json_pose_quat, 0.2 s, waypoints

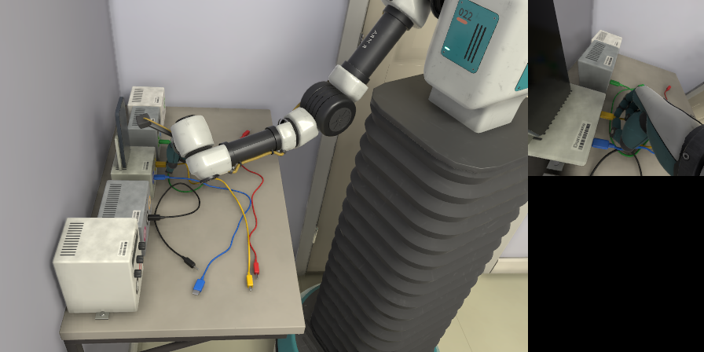R 507 -356 37, 28 -17 -94, -56 -83 -2, 0, tips 16 40 106, 19 54 108, 7 45 63, -10 43 56, -22 41 51. Base. Camera 798 494 786, -42 -63 -65, -87 49 9
{"arm": {"position": [0.507, -0.356, 0.037], "rotation": [0.042, 0.942, -0.290, 0.163], "gripper": 0.000, "thumb": [0.016, 0.040, 0.106], "index": [0.019, 0.054, 0.108], "middle": [0.007, 0.045, 0.063], "ring": [-0.010, 0.043, 0.056], "little": [-0.022, 0.041, 0.051]}, "base": [0.000, 0.000, 0.000]}

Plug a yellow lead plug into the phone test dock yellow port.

{"arm": {"position": [0.508, -0.358, 0.037], "rotation": [0.041, 0.942, -0.288, 0.167], "thumb": [0.019, 0.052, 0.099], "index": [0.021, 0.043, 0.101], "little": [-0.021, 0.041, 0.051]}}
